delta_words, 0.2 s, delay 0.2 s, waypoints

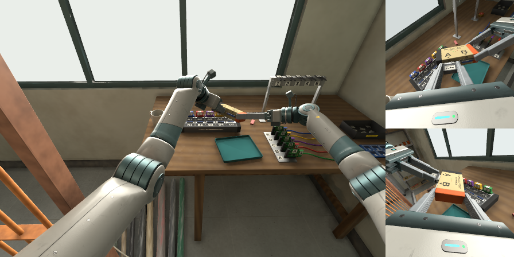R 232 468 732, -85 30 44, 53 40 74, 90. L 114 431 740, 48 66 57, 74 4 -67, 41. Camera 655, 0 59 80, 100 0 0

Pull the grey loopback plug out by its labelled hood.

R right 1 up 4 near 12 tipnear 2 cw 9 tipright 3 close 10 L left 6 up 6 near 8 tipnear 1 cw 1 close 10
